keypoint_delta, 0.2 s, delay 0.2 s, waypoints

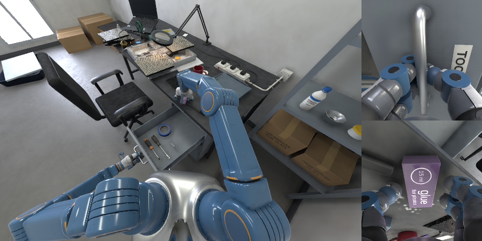R 23 616 610, 0 97 25, -96 -7 28, 54, tips 0 -39 116, 15 38 118, -15 37 117. L -281 817 266, 75 24 62, 19 -97 16, 0, tips 0 8 113, 15 -5 118, -15 -6 118. Camera 901, 0 83 56, 100 0 0

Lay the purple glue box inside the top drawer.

R500501511504503479495506481t500500500i500500500m500501501 L499499499500500501500500501t500490493i499513492m500512492
